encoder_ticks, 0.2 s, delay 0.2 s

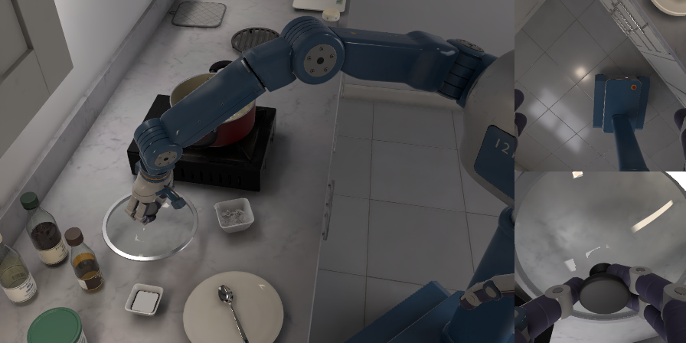R joints 114 19 52 -26 -52 -23, 689 -468 101, 9 -26 -96, 95 32 0, 21, tips 0 -20 144, 12 13 145, -12 22 146. L joints 162 0 73 0 -87 90, 548 225 444, 0 0 -100, 0 -100 0, 126, tips 0 75 145, 12 -74 147, -12 -74 147. Torso joints 819. Camera 912 268 935, -40 -59 -70, -83 56 0
3343,2269,2638,1753,1454,1790,21,0,-20,144,12,13,145,-12,22,146,3889,2048,2884,2048,1053,3072,126,0,75,145,12,-74,147,-12,-74,147,819

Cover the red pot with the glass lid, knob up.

3446,2248,2655,1770,1330,1840,6,0,-3,137,12,1,140,-12,6,141,3891,2049,2886,2048,1054,3072,126,0,75,145,12,-74,147,-12,-74,147,820
